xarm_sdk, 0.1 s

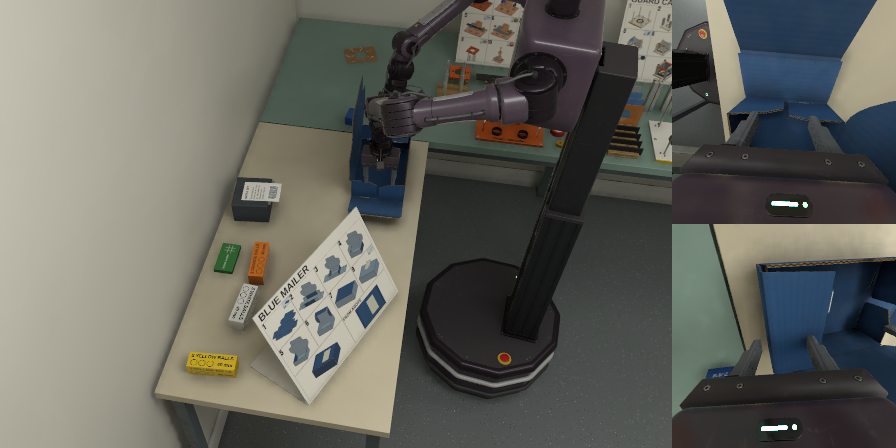R 491 -148 917, 15 29 -94, -20 94 26, 64. L 443 78 906, -2 -1 -100, 99 14 -2, 71. Base. Camera 140 1502 2382, 19 -62 -76, -95 -30 0
right.set_servo_cartesian([491.3, -148.3, 917.0, 164.4, 11.4, -171.4])
right.set_gripper_position(498)
left.set_servo_cartesian([442.8, 78.2, 905.6, -179.1, 0.2, 97.8])
left.set_gripper_position(551)
base.move(0.0, 0.0, 0.0)

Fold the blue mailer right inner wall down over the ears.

right.set_servo_cartesian([489.5, -141.2, 891.4, 171.7, 15.5, -171.2])
right.set_gripper_position(497)
left.set_servo_cartesian([443.2, 81.5, 894.1, -178.5, 0.1, 97.9])
left.set_gripper_position(567)
